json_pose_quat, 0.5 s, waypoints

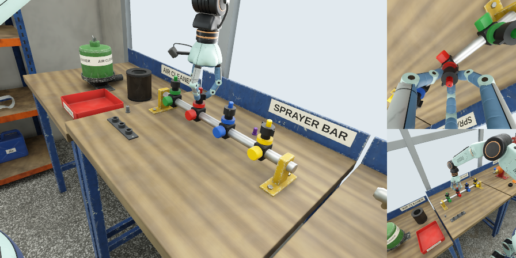R 594 113 127, 0 0 -100, 95 31 0, 24, tips 0 -26 145, 15 11 145, -13 7 146. Base. Camera 94 -353 395, 62 60 -50, 73 -68 8
{"arm": {"position": [0.594, 0.113, 0.127], "rotation": [0.001, 0.589, 0.808, 0.000], "gripper": 0.024, "thumb": [0.000, -0.026, 0.145], "index": [0.015, 0.011, 0.145], "middle": [-0.013, 0.007, 0.146]}, "base": [0.000, 0.000, 0.000]}

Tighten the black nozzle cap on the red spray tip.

{"arm": {"position": [0.591, 0.119, 0.128], "rotation": [0.000, 0.865, 0.502, 0.001], "gripper": 0.009, "thumb": [0.000, -0.008, 0.137], "index": [-0.006, -0.004, 0.130], "middle": [0.012, -0.007, 0.128]}}
